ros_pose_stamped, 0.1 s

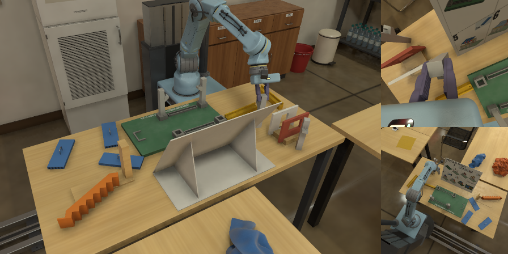R 678 -39 206, 48 -15 -86, -30 -96 0, 21. Base. Camera 1395 -780 809, -68 42 -60, 51 86 2
pose: {position: {x: 0.6782, y: -0.0387, z: 0.2056}, orientation: {x: 0.955, y: -0.144, z: 0.257, w: 0.041}}
gripper: {position: 0.0214}
base: {forward: 0.0000, left: 0.0000, turn_left: 0.000}

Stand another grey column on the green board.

pose: {position: {x: 0.6622, y: -0.0660, z: 0.2196}, orientation: {x: 0.941, y: -0.214, z: 0.253, w: 0.060}}
gripper: {position: 0.0125}
